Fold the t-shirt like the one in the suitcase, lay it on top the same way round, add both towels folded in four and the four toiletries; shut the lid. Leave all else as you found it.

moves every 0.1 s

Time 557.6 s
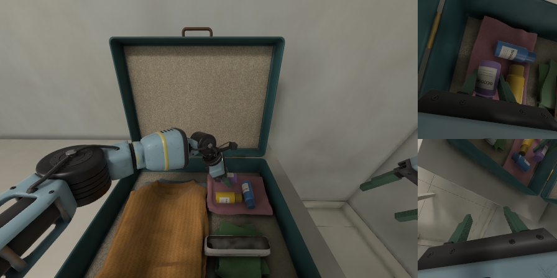C536 R603580294470592524439462570070e648550212 L522616340548588501501500400041e436555293 E500534

hold
hold
L500501501
L500502501
L500504500
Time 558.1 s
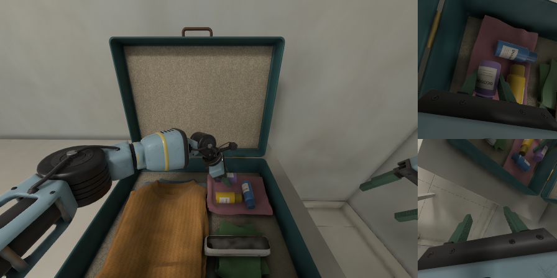C536 R603580294470592524439462570070e648550212 L522616340548588501501500400041e436555293 E500534

L500505500
L500506500
L500506500
L500506500
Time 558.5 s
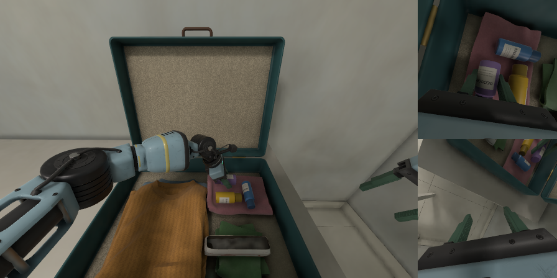C536 R603580294470592524440462570070e648550212 L522619340548588501501500400041e436556292 E500534

L500506500
L500506500
L500505500
L500505500
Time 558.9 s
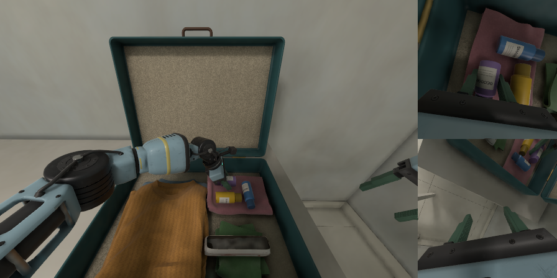C536 R603580294470592524440462570070e648550212 L522621340548588501501500400041e437558292 E500534

L500506500
L500506500
L500500500
hold
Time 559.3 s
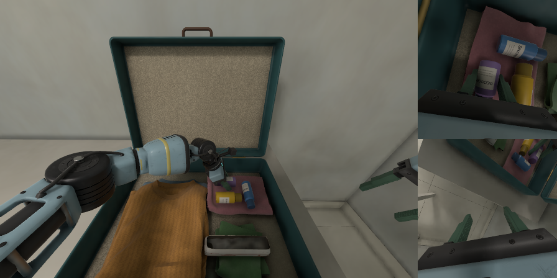C536 R603580294470592524440462570070e648550212 L522622341548588501501500400041e437559292 E500534

hold
hold
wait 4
L500501500500500500514
hold
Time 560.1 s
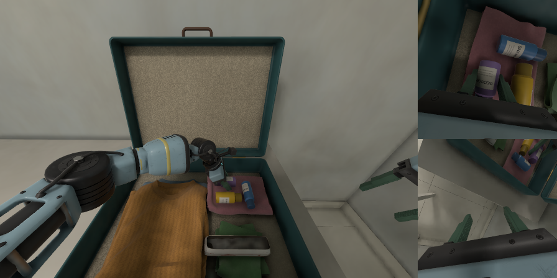C536 R603580294470592524440462570070e648550212 L522622341548588501501500400041e437559292 E500534

hold
L500500500
hold
hold
